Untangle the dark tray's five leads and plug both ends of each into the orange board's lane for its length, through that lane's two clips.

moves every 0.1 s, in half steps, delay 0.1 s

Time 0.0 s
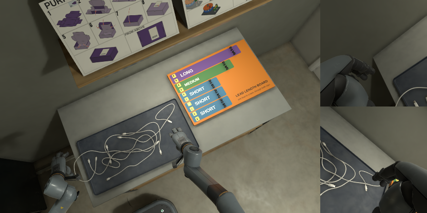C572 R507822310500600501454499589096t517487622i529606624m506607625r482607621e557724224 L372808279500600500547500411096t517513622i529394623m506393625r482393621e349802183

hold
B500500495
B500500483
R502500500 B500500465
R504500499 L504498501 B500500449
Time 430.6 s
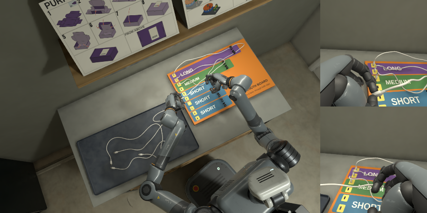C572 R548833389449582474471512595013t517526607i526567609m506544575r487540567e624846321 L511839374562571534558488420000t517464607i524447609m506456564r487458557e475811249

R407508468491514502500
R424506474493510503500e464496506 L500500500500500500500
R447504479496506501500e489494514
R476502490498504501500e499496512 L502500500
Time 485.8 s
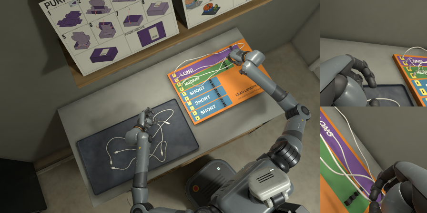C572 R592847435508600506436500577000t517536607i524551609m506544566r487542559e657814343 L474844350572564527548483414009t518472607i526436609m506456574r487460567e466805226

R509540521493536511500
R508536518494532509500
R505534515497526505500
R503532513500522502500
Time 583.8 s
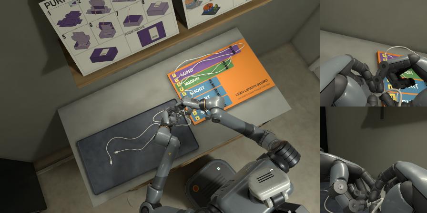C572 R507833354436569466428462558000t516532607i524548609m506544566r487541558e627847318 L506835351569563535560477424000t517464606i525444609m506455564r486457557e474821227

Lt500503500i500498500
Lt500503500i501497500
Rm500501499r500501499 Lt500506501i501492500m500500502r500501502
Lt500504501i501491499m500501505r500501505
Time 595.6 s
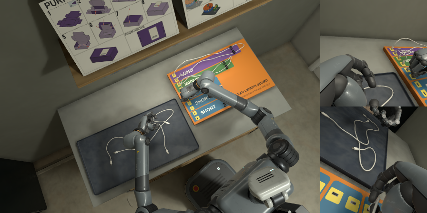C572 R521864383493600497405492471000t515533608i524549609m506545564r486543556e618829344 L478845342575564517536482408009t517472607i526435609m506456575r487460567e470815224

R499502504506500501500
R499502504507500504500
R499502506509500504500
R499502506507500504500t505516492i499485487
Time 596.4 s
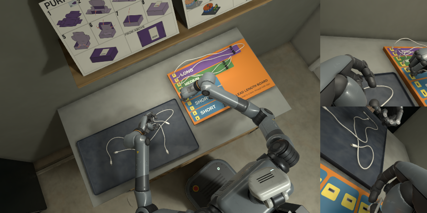C572 R520863384489599505405491470000t515533607i524549610m506545564r486543556e620830344 L478844342575564517536482408009t517472607i526435609m506456575r487460567e470815224

hold
R499504504t505516492i499484487
R499506506t504515493i499486488
R496506507t504513494i499487489
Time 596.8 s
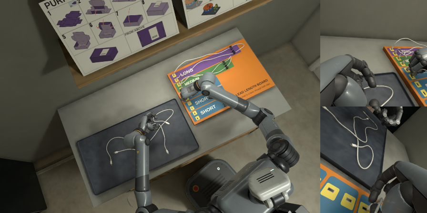C572 R520863384489599506405491470000t515533607i524549610m506545564r486543556e620830344 L478844342575564517536482408009t517472607i526435609m506456575r487460567e470815224

R496506507i499488490
R499506506t504512495i499488491
Rt504511495
Ri499489491
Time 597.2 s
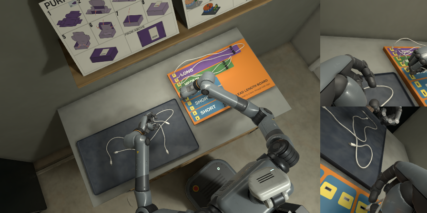C572 R520863385489599506405491470000t515533607i524549609m506545564r486543556e619830344 L478844342575564517536482408009t517472607i526435609m506456575r487460567e470815224

Ri499489492
Rt504512495i499488491
R499502504493502496500t504515493i499485488
R499498506485502492500t505516493
R497496505485500494500
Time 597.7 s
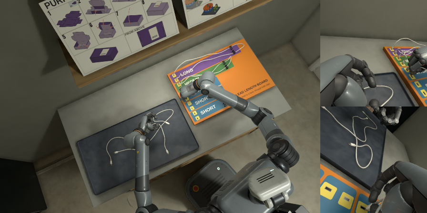C572 R520863385489599505405491470000t515533607i524549609m506545564r486543556e619829344 L478844342575564517536482408009t517472607i526435609m506456575r487460567e470815224

R500496500489500495500t504512495i499488491
R504496493t503507497i499492494m500500499
R505500487
hold
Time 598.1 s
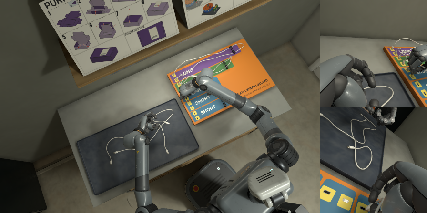C572 R520863385494600495404493472000t515533608i524549610m506545563r486543556e616828346 L477845343575564517536482408009t517472607i526435609m506456575r487460567e470815224

hold
hold
hold
R502500499498502501500
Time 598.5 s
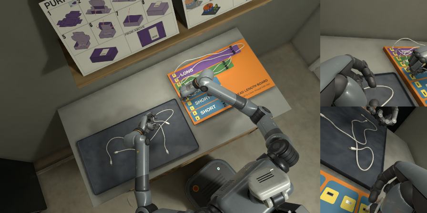C572 R520863384494600495404493472000t515533608i524549610m506545563r486543556e617828345 L478845343575564517536482408009t517472607i526435609m506456575r487460567e470815224

R503500497495504505500t503508497i499491493m500500501
R500502498
R500504498
R500506498
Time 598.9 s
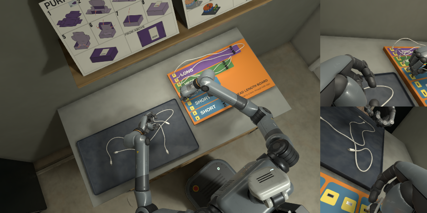C572 R520863384491599493404490474000t515533608i524549610m506545563r486543556e618829345 L478845343575564517536482408009t517472607i526435609m506456575r487460567e470815224

R500508498
Rt503510496i499489492
Rt503512495i499488491
Rt504513494i499487489
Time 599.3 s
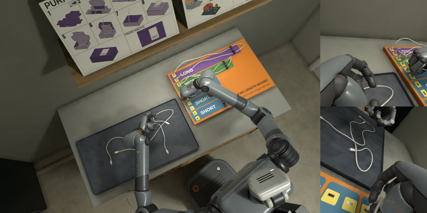C572 R520863384491599494404490474000t515533608i524549610m506545564r486543556e618829344 L478844342575564517536482408009t517472607i526435609m506456575r487460567e470815224

Rt504515493i499485488
Rt505517491i499483486
R500504500
R500502502
R500502500
R500504498
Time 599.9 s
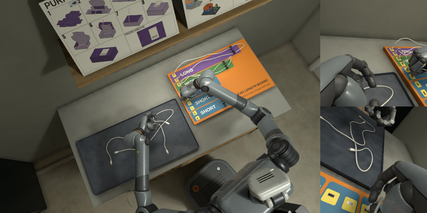C572 R520863384491599493404490474000t515533608i524549610m506545564r486543556e618829345 L478845342575564517536482408009t517472607i526435609m506456575r487460567e470815224

R500506498
R500508498
hold
R500508500
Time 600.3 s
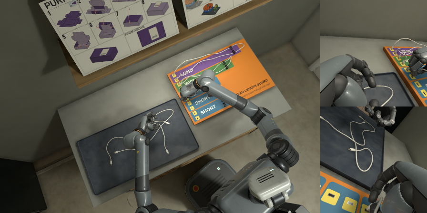C572 R520863383491599494404490474000t515533608i524549610m506545564r486543556e618829344 L478844342575564517536482408009t517472607i526435609m506456575r487460567e470815224

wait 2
R500506500
R500504500
R500502502
R500500500
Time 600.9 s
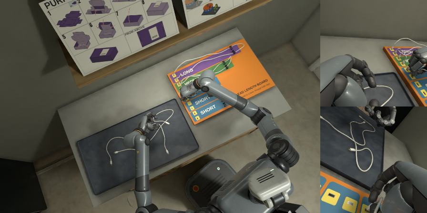C572 R520863383491599494404490474000t515533608i524549610m506545564r486543556e618829344 L478844342575564517536482408009t517472607i526435609m506456575r487460567e470815224

R500498498
Rt504516492i499485487
R500500498t503511495i499489491m500500499
R500504498t503508497i499491493
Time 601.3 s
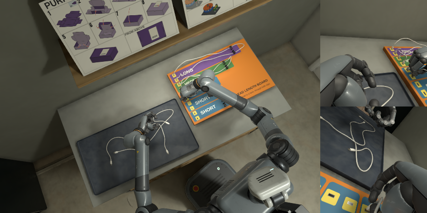C572 R520863383491599493404490474000t515533608i524549610m506545564r486543556e618829344 L478845343575564517536482408009t517472607i526435609m506456575r487460567e470815224

R500506498
Rt503509496i499490492
R500508500t503511495i499489491
Rt503513494i499487490m500500501
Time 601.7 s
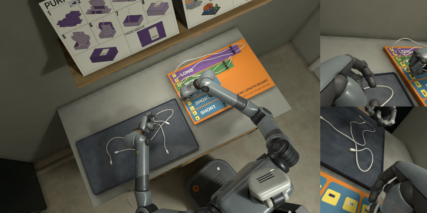C572 R521863383491599494404490474000t515533608i524549610m506545563r486543556e618829344 L478844342575564517536482408009t517472607i526435609m506456575r487460567e470815224

Rt504515493i499486488
Rt504516492i499485487
Rt505518491i499483486
R502508500
R502510499
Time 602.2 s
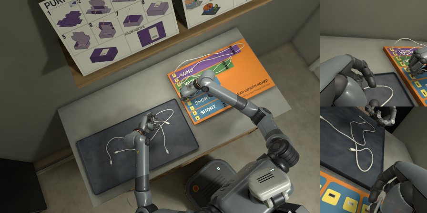C572 R521863383491599494404490474000t515533607i524549610m506545564r486543556e618829344 L478844342575564517536482408009t517472607i526435609m506456575r487460567e470815224

R503512497
hold
R501510502
R499510506
